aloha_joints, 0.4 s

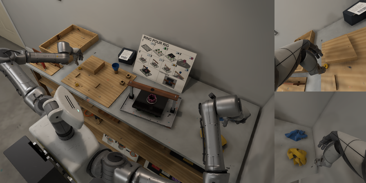R joints 62 96 -31 111 80 -93 58, 567 -520 1203, 1 0 -100, 89 -45 1, 46, tips 14 20 134, 25 82 135, 6 82 135, -11 43 71. L joints 97 109 -116 119 58 -49 74, 545 584 964, 0 0 -100, -88 -47 0, 41, tips 14 -22 134, 26 -79 136, 7 -79 136, -11 -44 71. Torso joints 647. Base. Camera -76 -501 2002, 49 41 -77, 63 -77 0
[1.696, 1.894, -2.017, 2.083, 1.011, -0.847, 1.284, 0.39, 0.014, -0.022, 0.134, 0.026, -0.079, 0.136, 0.007, -0.079, 0.136, -0.011, -0.044, 0.071, 1.089, 1.684, -0.540, 1.933, 1.389, -1.623, 1.006, 0.44, 0.014, 0.020, 0.134, 0.025, 0.082, 0.135, 0.006, 0.082, 0.135, -0.011, 0.043, 0.071, 0.647, 0.000, 0.000, 0.000]

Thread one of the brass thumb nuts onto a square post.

[1.573, 1.863, -2.067, 2.016, 0.871, -0.700, 1.386, 0.39, 0.014, -0.022, 0.134, 0.025, -0.079, 0.136, 0.007, -0.079, 0.136, -0.012, -0.044, 0.071, 1.089, 1.685, -0.540, 1.933, 1.389, -1.624, 1.006, 0.44, 0.013, 0.020, 0.134, 0.025, 0.081, 0.136, 0.006, 0.082, 0.135, -0.011, 0.043, 0.071, 0.647, 0.000, 0.000, 0.000]
